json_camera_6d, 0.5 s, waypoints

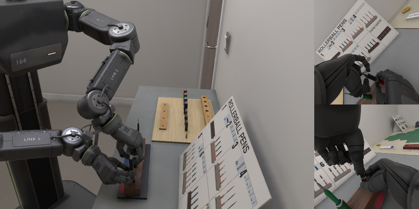R -78 207 774, 79 35 50, 33 45 -83, 7, tips 13 30 105, 19 48 106, 5 50 105, -9 36 47, -18 35 43. L -72 166 755, 5 87 48, -98 -5 20, 4, tips 7 -26 91, 23 -49 92, 6 -38 58, -8 -35 52, -18 -34 48. Base. Camera 616, 2 -89 -46
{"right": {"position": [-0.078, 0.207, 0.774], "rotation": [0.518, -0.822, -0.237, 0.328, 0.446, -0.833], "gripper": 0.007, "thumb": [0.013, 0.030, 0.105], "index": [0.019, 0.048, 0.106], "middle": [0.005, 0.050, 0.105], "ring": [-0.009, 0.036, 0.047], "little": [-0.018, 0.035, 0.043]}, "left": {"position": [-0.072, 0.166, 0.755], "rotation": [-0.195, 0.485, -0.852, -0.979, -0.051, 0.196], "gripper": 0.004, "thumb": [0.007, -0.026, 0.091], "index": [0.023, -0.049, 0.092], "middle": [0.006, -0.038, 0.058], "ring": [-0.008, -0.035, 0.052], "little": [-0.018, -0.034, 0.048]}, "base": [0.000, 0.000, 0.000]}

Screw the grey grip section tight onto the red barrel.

{"right": {"position": [-0.080, 0.207, 0.774], "rotation": [0.519, -0.821, -0.237, 0.328, 0.447, -0.832], "gripper": 0.000, "thumb": [0.013, 0.045, 0.099], "index": [0.018, 0.038, 0.102], "middle": [0.004, 0.042, 0.101], "ring": [-0.009, 0.036, 0.047], "little": [-0.018, 0.035, 0.043]}, "left": {"position": [-0.073, 0.165, 0.755], "rotation": [-0.196, 0.484, -0.853, -0.979, -0.051, 0.196], "gripper": 0.000, "thumb": [0.016, -0.036, 0.087], "index": [0.017, -0.039, 0.087], "middle": [0.006, -0.038, 0.058], "ring": [-0.008, -0.035, 0.051], "little": [-0.018, -0.034, 0.048]}, "base": [0.000, 0.000, 0.000]}
